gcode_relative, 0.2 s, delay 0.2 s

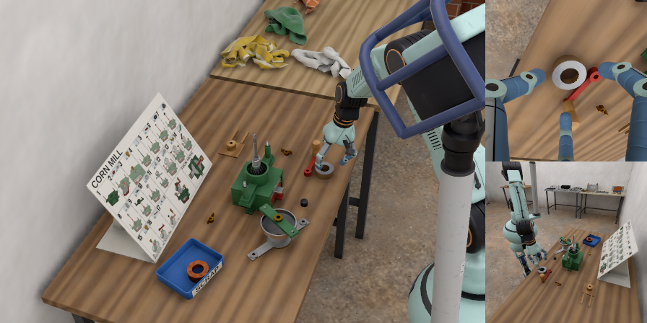R 499 -144 876, 16 9 -98, 86 48 18, 76, tips 0 -36 147, 44 25 147, -44 25 147. Base. Camera -318 901 2075, 56 -48 -67, -68 -73 -6

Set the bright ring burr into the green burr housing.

G91 G1 X0.2 Y0.1 Z0.4 A0.0 B0.0 C-0.4 S75.5
